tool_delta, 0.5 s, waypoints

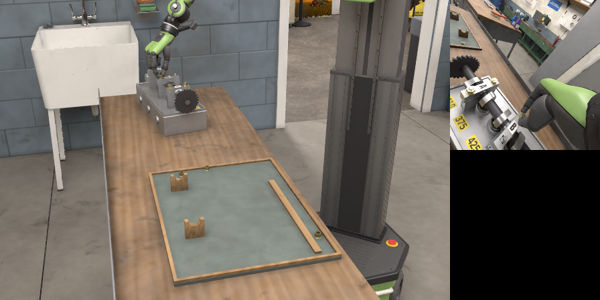R -230 543 1764, 0 100 -1, -73 -1 -68, 1, tips 14 36 124, 17 59 126, 7 44 70, -11 42 62. Base. Camera 1562, -1 43 90, 100 1 0

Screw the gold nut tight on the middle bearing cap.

R500499500500500500502t489500500i509499500m500500500r500500500 B500500500
